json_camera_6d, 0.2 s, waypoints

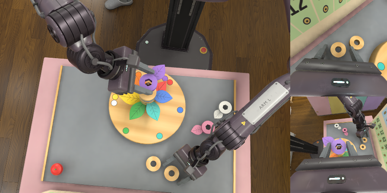R 9 -41 725, 67 24 70, -9 97 -24, 50. L 103 280 964, -55 57 61, -60 -78 18, 73. Base. Camera 1044, 0 -24 -97
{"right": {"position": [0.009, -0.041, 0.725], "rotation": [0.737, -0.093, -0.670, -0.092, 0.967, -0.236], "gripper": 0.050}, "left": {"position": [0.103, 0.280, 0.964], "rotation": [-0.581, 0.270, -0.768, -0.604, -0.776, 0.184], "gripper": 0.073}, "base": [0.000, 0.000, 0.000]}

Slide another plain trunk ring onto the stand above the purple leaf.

{"right": {"position": [0.008, -0.038, 0.740], "rotation": [0.737, -0.093, -0.670, -0.093, 0.967, -0.237], "gripper": 0.040}, "left": {"position": [0.100, 0.284, 0.973], "rotation": [-0.576, 0.274, -0.770, -0.612, -0.770, 0.184], "gripper": 0.033}, "base": [0.000, 0.000, 0.000]}
